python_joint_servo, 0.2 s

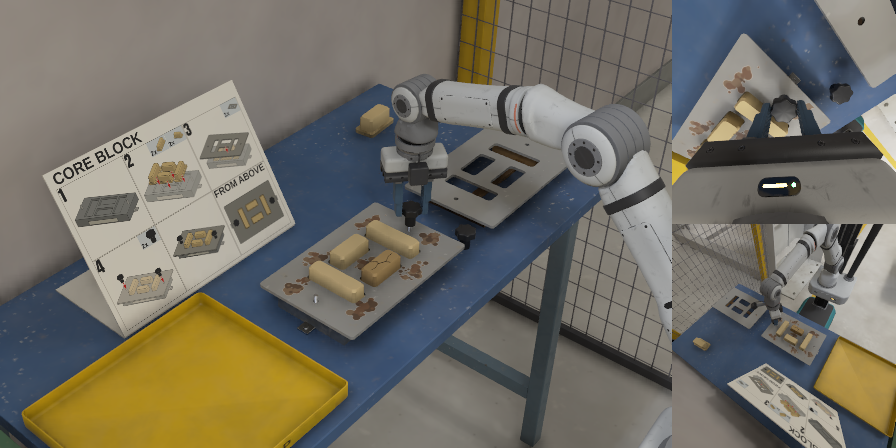R joints 11 38 69 0 72 -147, 693 -119 97, 1 1 -100, -69 -73 -1, 37. Torso joints 357. Base. Camera -79 1100 1124, 49 -64 -59, -79 -61 -1
arm.servo_j([0.188, 0.670, 1.209, 0.007, 1.257, -2.573])
arm.gripper.move(0.037)
torso.move(0.357)
base.move(0.000, 0.000, 0.000)

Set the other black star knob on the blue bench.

arm.servo_j([0.234, 0.677, 1.159, 0.006, 1.300, -2.321])
arm.gripper.move(0.000)
